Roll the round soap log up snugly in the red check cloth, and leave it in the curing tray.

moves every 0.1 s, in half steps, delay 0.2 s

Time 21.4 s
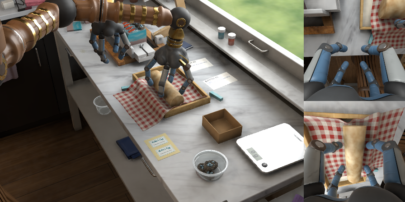C537 R506725578482598492406486532104t500438679i562500679m501562679r438500679e418635561 L451705608500600500594500466065t500543678i543500679m500458679r458500679e368632670

R482458462502500492500t500513500i488500500m500488500r513500500
R467474440502498492500t500513500i488500500m500488500r513500500
R458488424504498493500t500512500i488500500m500488500r512500500
R454494415504500493500t500504499i496500499m500495499r505500499
R452496414501500494500t500509497i488500496m500488496r513500496 L501498494
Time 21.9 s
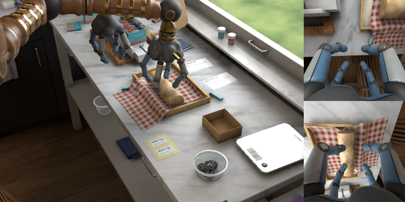C537 R502714570489599495405491531080t500451679i551500679m500551679r450500679e407630563 L451705608500600500594500466065t500543678i543500679m500458679r458500679e367632670

R450498413501498494500t500502500i497500500m500497500r503500500 L504502481
R450498413501498494500t500505499i494500499m500494499r507500498 L508506465500498500500
R453498416501500494500t500498501i503500502m500502502r497500501e454516497 L516510443
R458498424501500494500i502500501m500502501r497500501 L524512424500498500500
R470498442500498496500 L528516413500496500500
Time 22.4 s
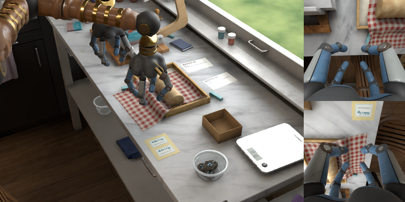C537 R488713545497600500405497530059t500460678i540500678m500540678r462500677e389629564 L452706603500600500594500467065t500543678i543500679m500458679r458500679e371633669

R482498462 L527518407501496498500
R490498481 L525516411501496498500e577526460
L524514420
L518510439498498499500
L509506459
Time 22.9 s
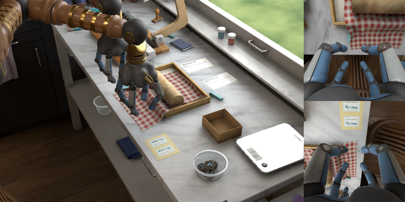C537 R482713534500600500404500529064t500458678i542500679m500542679r458500679e382631564 L459711579500600501595500470065t500543678i543500679m500458679r458500679e392638660

L503502479
hold
hold
hold
R499510497 L497508498
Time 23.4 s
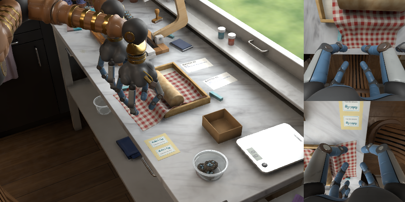C537 R481713534500600500404500529064t500458678i542500679m500542679r458500679e382631564 L462713572500600500595500470065t500543678i543500679m500458679r458500679e400640655

R497522501502500501500 L496520500497498501500
R495536504503500504500 L495534502496498503500
R495546504503498506500 L494546503494498503500
R497550505503498506500 L494550503495498502500
R496548503 L495546504496498500500
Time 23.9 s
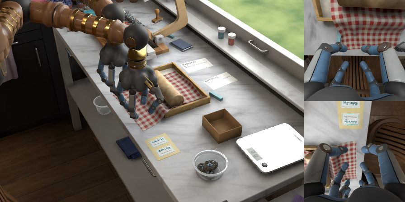C537 R481717535498600501404498529064t500458678i542500679m500542679r458500679e383633564 L461717572499600498596500471065t500543678i543500679m500458679r458500679e398643655

R497540501502500501500 L497540501
R498532499502500501500 L498532499500500500500
R500524496 L501524498
R502514497 L502514497
L499506497
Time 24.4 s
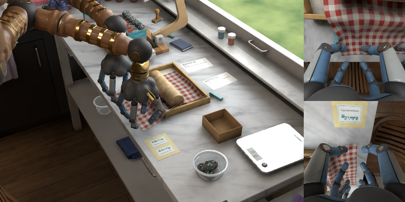C537 R480730536494600502404494528064t500458678i542500679m500542679r458500679e386638563 L460730573498600494596501472065t500543678i543500679m500458679r458500679e395650656

R498500499
hold
hold
hold
R499502497 L499502497
R499506497 L499504497
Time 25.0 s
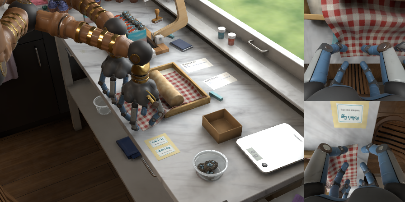C537 R481732536495600502404494528064t500458678i542500679m500542679r458500679e387640563 L460732573498600495596500472065t500543678i543500679m500458679r458500679e395651655

R499506497 L499506497
R499506497 L499506497
R499506497 L497506496
R497508498t500499501 L497506496
Rt500498501 Li501500501
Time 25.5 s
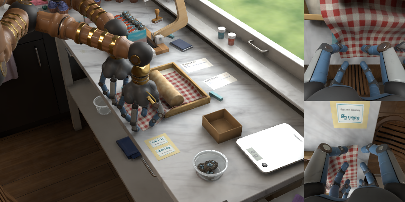C537 R481733536495600502404494528063t500459678i542500679m500542679r458500679e387640563 L460733573498600495596500472065t500543678i542500679m500458679r458500679e395652655

hold
L499506497
Rt500498502
Rt500497502
Li503501502
hold
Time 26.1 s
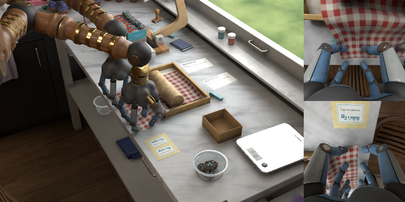C537 R481733536496600502404496528063t500459678i542500679m500542679r458500679e386641563 L460734574499600496596500472065t500543678i541500678m500458679r458500679e395652655

Li504501503
Rt500501501i498500500m500498500r503500500 Lt500498500i501500502m500503500r503500500
R498508499t500507500i492500500m500492500r508500500 L501506494t500493500i494500501m500509500r509500500
R499508502502498505500t500511500i489500500m500488500r512500500 L504506493t500489501i490500501m500513500r513500500
R498508503t500512500i488500500m500488500r511500500 L504506493496500503500t500489500i490501501m500511500r512500500
R498506503t500502499i495500498m500495498r505500498 L503504495t500495500i497501501r506500499
R498506503t500510496i484500493m500484493r517500493 L503506495t500496500i497501501r503500500
R497506505t500518491i473500485m500473485r527500485 L503506495497500501500t500492496i491500496m500512494r512500494
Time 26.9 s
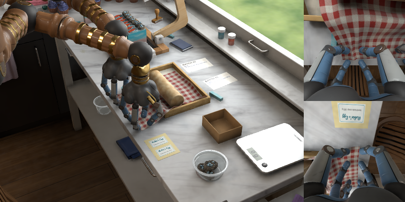C537 R481734537495600502404495528043t500469678i533500679m500532679r468500679e387640563 L461734573498600495596501472043t500532679i531499678m500469679r469500679e396652655

R498504503t500521490i471500484m500471483r530500483 L503506495t500485493i481501491m500522488r522500489
R501502503501500503500t500513493i482500490m500482489r518500489 L503506495t500486493i481500490m500522488r522500488
R501502503t500503500i494501499m500494498r506501498 L504502493t500494497i491500495m500510495r510500495
R499504502t500499502i500502502m500499501r501501501 L503502495498500499500t500512506i515499508m500483509r482499509
R498506499t500497503i504502503m500502503r498501503 L502504497t500513507i519498510m501478511r477499511
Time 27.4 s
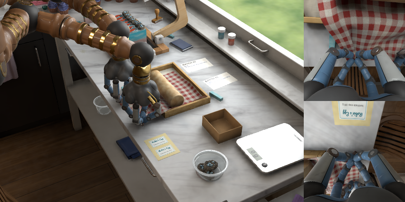C537 R481735538494600502404493528004t500487670i509498668m500510668r491499668e388641563 L462735573497600494596501472008t500516672i514501671m500488670r488501670e396653654

R499498497t500496503i504501503m500502503r497501503 L499498497500500500500t500511506i517499509
Rt500497503r498501502 L497502498502500501500t500509504i516499507r491500503
Ri500500501m500499500r500500501 L498506499t500505503i513500506m501491504r498500501
R499502497t500499501m500498499r501500500 Lt500505502i513500505r503500499
Rt500499501i498500500r502500500 Li513501505m500492503
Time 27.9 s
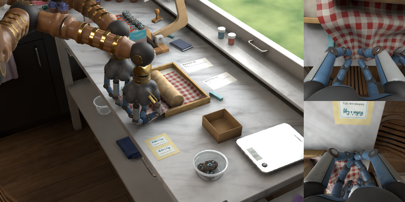C537 R481735539493600502404493528009t500485673i513500672m500514673r488500672e388640563 L463734572498600494596501472033t500527678i524499677m500474678r468500680e397652654

Rt500497502i501500501m500500501r499500501 Lr503500499
Rt500495504i504500503m500503503r496500503 Li513502505m499492502
Ri505500503m500504503r495500503 Lt500502501m498492502
Lt500500501i510502505m498495502r502500500
Rt500502500i492500496m500492496r508500496 L500510500t500495500i499502502m499504500r506500500
Rt500510495i480500488m500481488r519500488 L503508499t500494500i497501501m499505500
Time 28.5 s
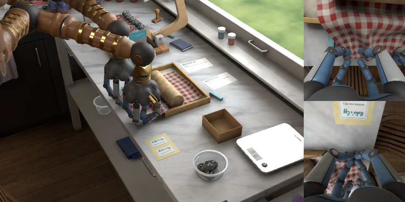C537 R481735539493600502404493528011t500485674i516500675m500515675r485500675e388640563 L463734572498600494596500472039t500529679i526499678m501470679r472500679e397652654

R498506499t500514491i475500483m500475483r525500483 L504508497t500494500i496502501m499506500r506500500
Rt500513492i479500486 L504508497t500495500i497501501m500505500r506500500
R497504496r519501487 L504508497t500495500i497501501m500505500r506500499
L504508497t500495500i497501501m500505500r507500499
L504508497t500496500i497501501m500504500r506500499
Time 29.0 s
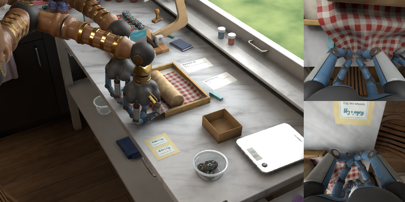C537 R482735539493600502404493528002t500488673i511500673m501510672r491499672e388640563 L464734572498600494596501472025t500521679i520499678m500477679r479500680e397652654

R499506497 L504506497t500496500i497501501m500504500r505500500
Ri479500486 L503506495t500496501i497501501m500504501r505500500
L505508496t500496501i497501501m501504501r505500500
Lt500496500i497501501m501504500r505500500
L502508497t500501500i496502501m501501500r506501500
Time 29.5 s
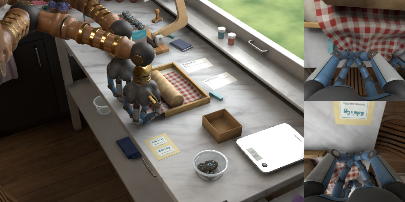C537 R482735539494600502404493528001t500489673i511500673m501510672r491499672e388640563 L465734572498600494596501472011t500514678i513499678m499483678r486500679e398652653

L502508497t500497498i497502498m501504498r505501497
Lt500487493i484502490m501518490r518501489
L499508497t500478486i473501480m500530480r529501478
Lt500474483i466502474m500536474r534500473
Li467502475r532500475
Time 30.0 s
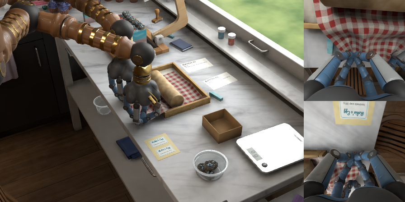C537 R482735539494600502404493528001t500489673i511500673m501510672r491499672e388640563 L466734572497600494596501472007t500512679i511498679m500485679r490500679e399652653

Lm501532476
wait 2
R497500498500500500500 L498500499
R495494497499500497500 L497494498503500499500
R494484499498500495500 L496486495506500497500
R492472498498500492500 L493476492509500496500
R492474498497500494500 L492478493508500498500
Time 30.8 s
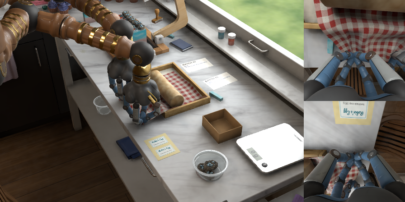C537 R481734539494600502404494528002t500488673i511500673m501510672r491499672e387640563 L466733572498600494596501472002t500511679i510497678m499488678r492500678e399651653

R495482497497500496500 L496486495505500498500
R498490499499500497500 L499492497
hold
hold
hold
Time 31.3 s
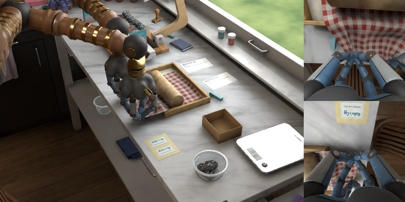C537 R480729539500600500404500528002t500488673i511500673m501510672r491499672e381638563 L465729571500600500596500472002t500511679i510497678m499488678r492500678e401648653

R497498496
hold
hold
hold
hold
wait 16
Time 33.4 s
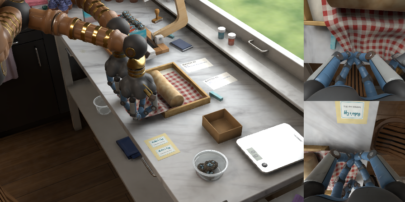C537 R480729539500600500404500528002t500488673i511500673m501510672r491499672e381638563 L465729571500600500596500472002t500511679i510497678m499488678r492500678e401648653

hold
hold
Rr519501486
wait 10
R503492499 L501490498501502498500
R504482500500502500500 L504480500
R508468502 L510468503500504500500
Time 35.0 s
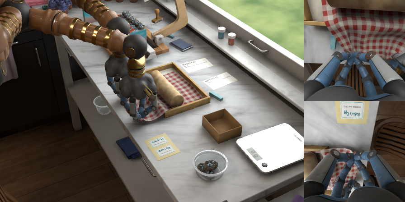C537 R480729539500600500404500528002t500488673i511500673m501510672r491499672e381638563 L465729571500600500596500472002t500511679i510497678m499488678r492500678e401648653

R513456505500504500500 L515458506
R521448512 L521450512500504500500
R526448515500502500500 L526448515
R533450518 L533448518
R542452523499502502500 L540452522501500503500
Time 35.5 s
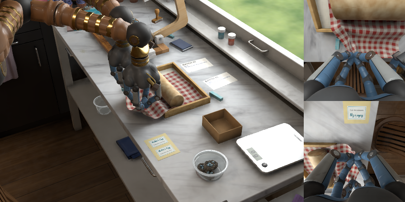C537 R485718542500600500405500530002t500488673i511500673m501510672r491499672e383632564 L469718574501600500595499469002t500511679i510497678m499488678r492500678e402641653

R548460529497500505500e558486503 L549460527499500506500
R555468533496500507500 L556468531495500509500e521492487
R559478533497500510500 L559476533494500510500
R561486534495500513500 L561484534496500511500
R561494534494500515500 L563494535495500513500
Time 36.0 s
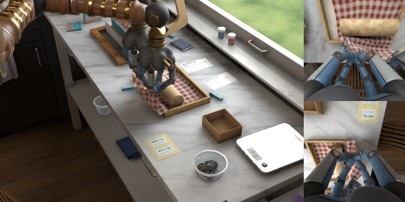C537 R498707550495600497405496531002t500488673i511500673m501510672r491499672e396627565 L482707582495600497595504469002t500511679i510497678m499488678r492500678e406634652

R559502533494500515500 L561502534494500515500
R557510529494500515500 L558508532494500515500
R553516527494500515500 L554514530494500515500
R547520526497500514500 L550520526495500513500
R542524523497500514500t500513492 L545524523495500513500
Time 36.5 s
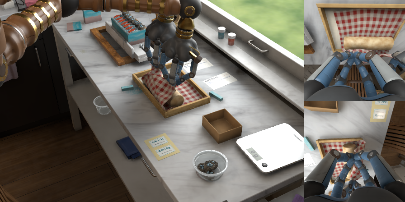C537 R514708560480597489407484532002t500488674i511500673m501510672r491499672e422625561 L500708592480597490593516468002t500511679i510497678m499488678r492500678e417633643

R538526519496500511500 L538526519496500511500
R532528516497500510500m499480486 L532528516497500510500
R523530513500500509500i478500485r520501486 L524530514498500508500
R516530509501502507500 L520530509497500505500
R510528506500502504500 L513526505
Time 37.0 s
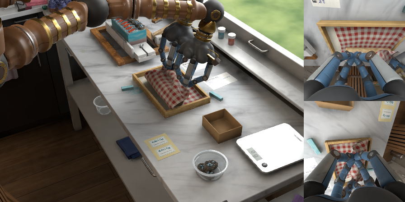C537 R525715566468593483409474533002t500488674i511500673m501510672r491499672e446630551 L511715598467593484590526467002t500511679i510497678m499488678r492500678e430636629

R508526502 L508524502502500501500
R503518499m499479486 L503518502
R498510499 L501510498
R498504499
Rt500514491 L497500496
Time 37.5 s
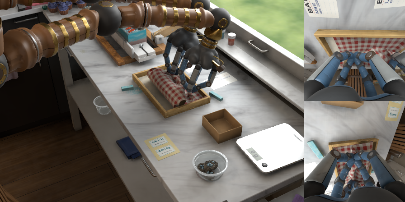C537 R528722567465592483410472534002t500488674i511500674m501509673r491499672e456635544 L514722600465592483590528466002t500511679i510497678m499488678r492500678e435640620

hold
hold
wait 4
R497498498 L496498500
R496500500 L492500502
R493502501 L490502506
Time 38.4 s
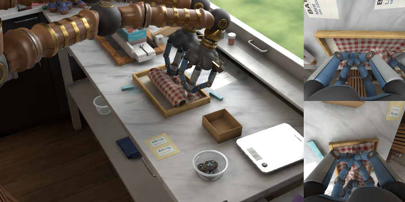C537 R528723568465592483410472534001t500488674i511500674m501509673r491499672e456635544 L514722600465592484590528466002t500511679i510497678m499488678r492500678e435640620

R492502502t500513492m499480486 L490502510t500477484i469503476m501531477r531500476
R495500502t500503496i490500492m499492493r508501493 L491500509t500495494i488503489m501512489r511500489
R498500499t500486502i514500502m499515503r484501503 L493500505t500530502i531503503m501471502r470500502
R502498497t500471505i525500504m499525505r475501505 L496498503t500554503i553503503m501446503r444500503
R503498495t500473505i528501506m500532507r468501507 L499498502501500498500t500549502i558501503m500449504r440499503
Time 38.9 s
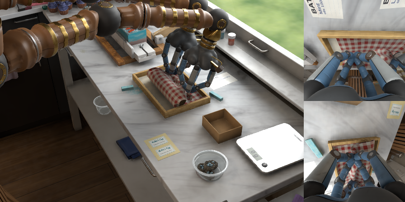C537 R527723569465592483410472534002t500488674i511500674m501510673r491499672e455636544 L513723603465592484590528466003t500511678i511497678m499488677r492500677e434640622

R502498492503500499500t500482502i523500504 L499498502t500525498i537500499m500463500r461500500
R502498492t500493501r487500502 L499496502t500512497r480500498
R501496494501500498500 L499496502t500507499m500492499r494500499
R503496495 L499496502501500498500
R505496496502500497500 L500496504502500497500
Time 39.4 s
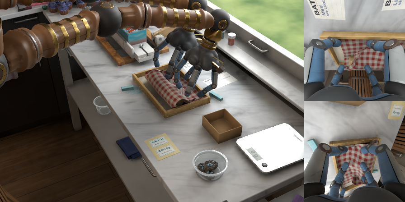C537 R529723568465592484410472533065t500457679i542500678m500542679r458500679e456636544 L513723604466593484590528466112t500565679i568500679m500433679r432500679e433640623

R509496496503500495500 L503496506503500495500t500503500
R513492498504500493500 L508492511505500491500t500504500
R515486497506500490500 L513486514506498490500t500505500
R514474496506500485500 L509474509505498487500t500501500
R507462492507500483500 L499462506507500483500
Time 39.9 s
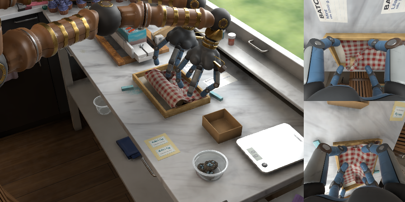C537 R531723568469594486409475533068t500456679i544500679m500543679r457500679e456635544 L514722606470594486591524466119t500569679i570500679m500430679r430500678e432639625

R499448490507500483500 L490448501510500483500t500499500
R492442489507500483500 L485442498509500484500
R491452491505500487500 L487452495505500487500
R496470491503500490500 L492470493502500492500
R500484479501500494500 L496488491502500497500
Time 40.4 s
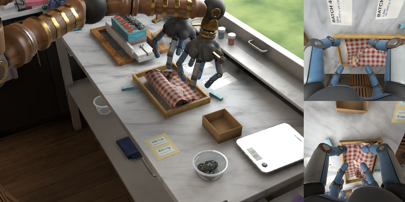C537 R534712567483598493406486532068t500456679i544500679m500543679r456500679e443627553 L514712609484598493594513468120t500570679i570500679m500430679r430500678e424632637

R502490464503500495500 L497496485501500498500
R502488439505502491500 L496498475501500498500e503512495
R499482419505502487500 L492496466502500497500
R501484407505502487500e485504506 L490498460503500495500
R505490404504502489500 L491498458503500495500
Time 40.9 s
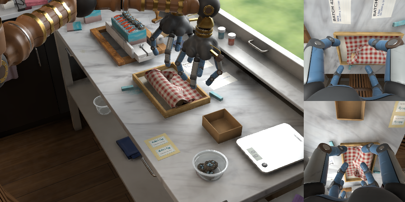C537 R534707562490599496406492532068t500456679i544500679m500543679r456500679e435623556 L514708607489599495594509468120t500570679i570500679m500430679r430500678e421631640

R512498401501502494500 L492500457502500497500
R518500402 L494498458500500496500
R515504412 L494500458501500494500
R509504430 L491500458503500495500
R505500455 L491498458502500497500
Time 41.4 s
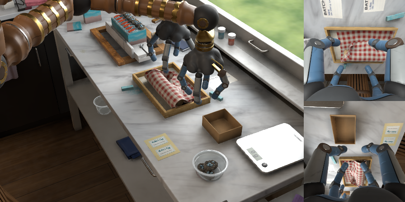C537 R537704533500600501406500533068t500456679i544500679m500543679r456500679e435623556 L511708595494600497595505469120t500570679i570500679m500430679r430500678e421631640

R502498476 L491498458502500497500
L490500460503500495500
L493500464
R499500497 L495498472499500497500
L496498482499500497500
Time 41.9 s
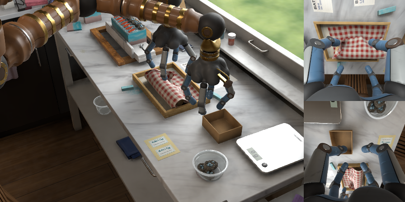C537 R538705523499600500406499533068t500456679i544500679m500543679r456500679e439623554 L510708585498600499595502469120t500570679i570500679m500430679r430500678e422631639

L497498489
hold
hold
hold
L494514494499502506500
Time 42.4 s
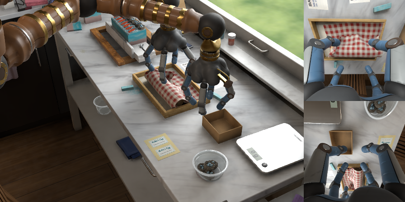C537 R538705523499600500406499533068t500456679i544500679m500543679r456500679e440623554 L509708580500600500595500469120t500570679i570500679m500430679r430500678e422631639

L489532491496502511500
L485544489494502515500
L484548491493500517500
L490546492495500513500
L496540495496500507500
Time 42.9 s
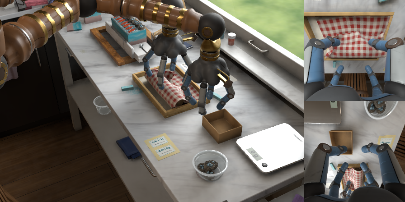C537 R538705523500600500406500533068t500456679i544500679m500543679r456500679e439623554 L506716578491599496594508467120t500570679i570500679m500430679r430500678e424635636

L498536499498500503500
L500534500498500503500
L504528500498500503500
L508518502
L511504504501500498500
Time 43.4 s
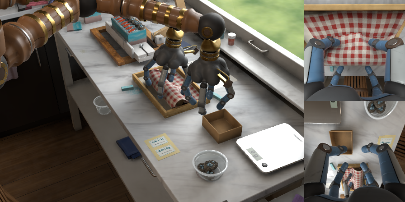C537 R538705523500600500406500533068t500456679i544500679m500543679r456500679e439623554 L505726578484598493594513467120t500570679i570500679m500430679r430500678e426642633

L515492506503500495500
L518482508504500493500
L520476509505500491500
L524474511506500490500
L530474512504500489500
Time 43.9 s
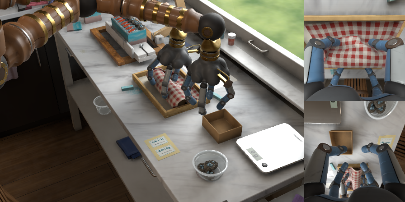C537 R538705523499600500406500533068t500456679i544500679m500543679r456500679e439623554 L510727580486599494594511467121t500570679i570500679m500430679r430500678e427642631

L533474514504500489500
L532476516506500490500
L535480515506500490500
L537484516505500491500
L537490516504500493500
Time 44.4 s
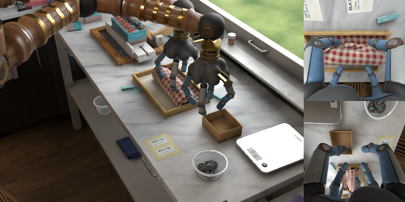C537 R538705523499600500406500533068t500456679i544500679m500543679r456500679e439623554 L520720585496600499595503467121t500570679i570500679m500430679r430500678e428637631

L539496517
L539500520m501502500r501501501
L539506520m501503500r502501501
L539510520r502502501
L538514519m502503501
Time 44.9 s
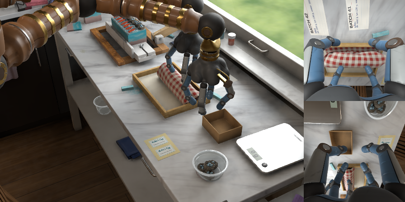C537 R538705522500600500406500533068t500456679i544500679m500543679r456500679e439623554 L531717590499600500595501467122t500570679i570500679m499429678r429499678e433634625

L532512513
L524504511m500499500
L517502507r499499500
L510502506
L504502500
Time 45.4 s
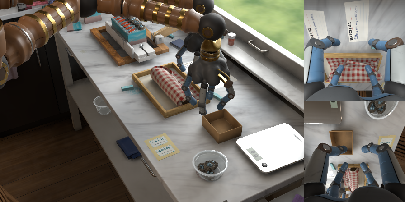C537 R539705522499600500406499533068t500456679i544500679m500543679r456500679e439623554 L540720595499600500595501468119t500570679i570500679m501431679r431501679e438635616

hold
hold
hold
hold
hold
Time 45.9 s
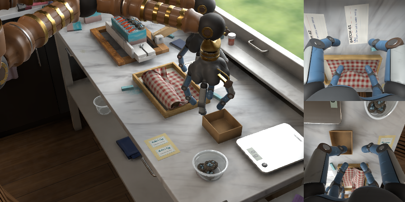C537 R538705523499600500406499533068t500456679i544500679m500543679r456500679e439623554 L542721596500600501595500467120t500570679i570500679m500430679r430500679e439636614

hold
L496496500
hold
hold
hold
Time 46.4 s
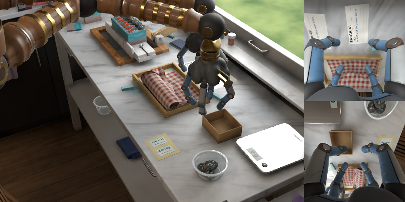C537 R538705522499600500406499533068t500456679i544500679m500543679r456500679e439623554 L542720596500600501595500468120t500570679i570500679m500430679r430500679e439635615

hold
L490490494
L480478491
L467464486
L453456481497500501500
